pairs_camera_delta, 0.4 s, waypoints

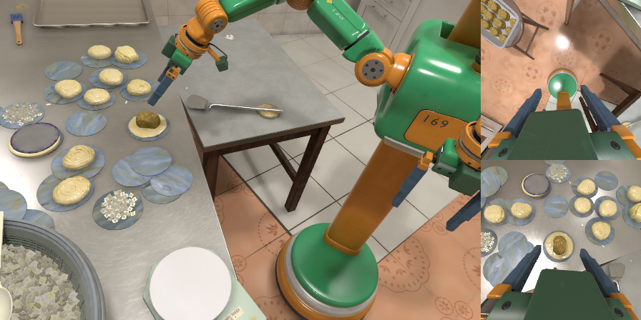R -196 -170 797, -61 51 61, 9 -72 69, 80. L 312 86 562, -12 67 73, -88 -41 23, 80. Camera 1394, 12 -67 -73

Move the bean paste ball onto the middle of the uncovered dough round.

done
